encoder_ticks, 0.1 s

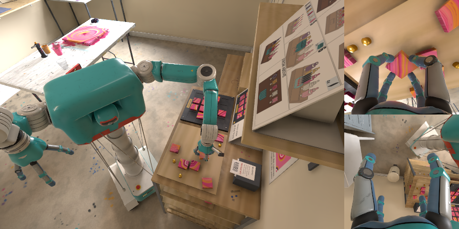R joints 99 69 -49 109 123 -115 -16, 343 -242 1268, -1 1 -100, 0 100 1, 126, tips 0 -73 123, 72 0 123, 0 72 123, -72 0 123. L joints 76 65 -88 93 -87 71 10, 483 337 913, -2 0 -100, 84 -54 -2, 45, tips 0 29 123, 29 0 123, 0 -29 123, -29 0 123. Torso joints 487. Base. Camera 775 -26 1781, -55 33 -76, 56 83 -4
3178,2831,1495,3293,3452,738,1869,126,0,-73,123,72,0,123,0,72,123,-72,0,123,2910,2789,1051,3101,1057,2853,2158,45,0,29,123,29,0,123,0,-29,123,-29,0,123,487,0,0,2048

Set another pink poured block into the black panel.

3178,2831,1496,3293,3452,738,1869,126,0,-73,123,72,0,123,0,72,123,-72,0,123,2879,2889,1050,3146,1065,2843,2267,31,0,21,120,17,0,119,0,-16,118,-16,0,118,487,0,0,2048
